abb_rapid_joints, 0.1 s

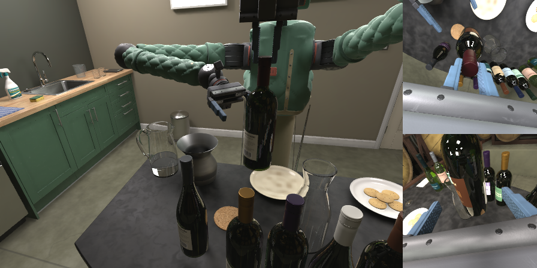R joints 102 60 -102 130 28 -32 -109, 748 -117 331, 74 61 -30, 63 -77 0, 110. L joints 113 17 -89 79 110 -101 -119, 815 -62 491, 0 0 -100, 5 100 0, 29. Torso joints 734. Camera 1361 -50 577, -85 -27 -45, -27 96 -5
T_ROB_R: MoveAbsJ [102.4,59.8,-102.2,129.7,28.3,-31.7,-109.1], vmax, fine, tool0;
T_ROB_R: g_MoveTo 110.0;
T_ROB_L: MoveAbsJ [113.5,17.0,-89.2,78.8,110.4,-101.2,-119.1], vmax, fine, tool0;
T_ROB_L: g_MoveTo 28.8;
Set_torso [734.2];

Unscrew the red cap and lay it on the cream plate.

T_ROB_R: MoveAbsJ [102.4,59.8,-102.2,129.8,28.2,-31.7,-109.1], vmax, fine, tool0;
T_ROB_L: MoveAbsJ [113.7,17.0,-89.0,78.7,110.5,-101.5,-119.0], vmax, fine, tool0;
T_ROB_L: g_MoveTo 19.3;
